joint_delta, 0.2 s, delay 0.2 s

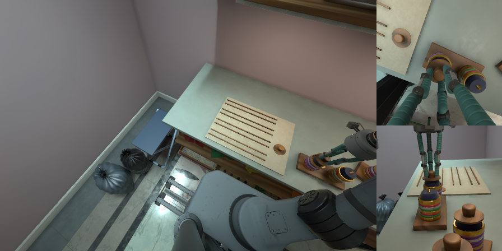R joints 55 -31 30 107 -13 50 77, 478 -272 137, 0 0 -100, 92 -39 0, 27. Torso joints 771. Base. Camera -3 201 788, 43 24 -87, 49 -87 0

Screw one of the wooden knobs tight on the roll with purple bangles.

R439585491521505487968492 B500500500
